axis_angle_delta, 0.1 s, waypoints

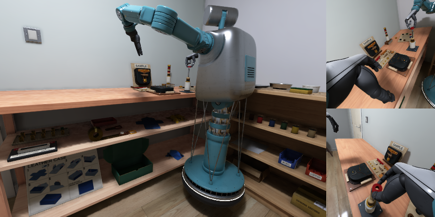R 391 -93 1054, -28 42 -87, 88 46 -6, 14, tips 15 25 124, 15 64 126, 6 45 63. L 356 450 1102, -19 -28 -94, -82 58 0, 81, tips 15 1 124, 21 -95 126, 5 -95 125. Base. Camera -459 1005 996, 70 -67 -24, -68 -73 5

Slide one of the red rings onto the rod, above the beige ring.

right position: -0.3 0.7 0.0; rotation: 0.00 0.49 -0.87 0.5; gripper: 0.0; thumb: 0.1 1.5 -0.4; index: 0.2 -1.4 -0.5; middle: 0.0 0.0 0.0
left position: 0.0 0.0 0.0; gripper: 8.1; thumb: 0.0 0.0 0.0; index: 0.0 -0.1 0.0
base: 0.0 0.0 0.0
